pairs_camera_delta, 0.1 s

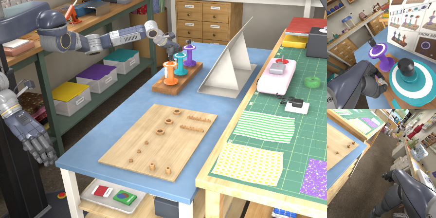R -370 130 1121, 5 87 48, 85 22 -48, 96, tips 15 -12 123, 21 106 124, 4 106 125, -13 107 122, -28 104 102. L 65 -247 1980, 19 90 39, -64 42 -65, 4, tips 15 -33 124, 16 -59 126, 7 -45 64, -10 -42 56, -22 -42 51. Base. Camera 808, -5 -87 -48

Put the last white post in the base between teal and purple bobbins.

L: position x=+0 y=+0 z=+0 grip=+4 thumb thumb_x=+0 thumb_y=+4 thumb_z=+0 index index_x=+0 index_y=-2 index_z=-1 middle middle_x=+0 middle_y=+0 middle_z=+0 ring ring_x=+0 ring_y=+0 ring_z=+0 little little_x=+1 little_y=+0 little_z=+0 | base forward=+0 left=+0 turn_left=+0.0
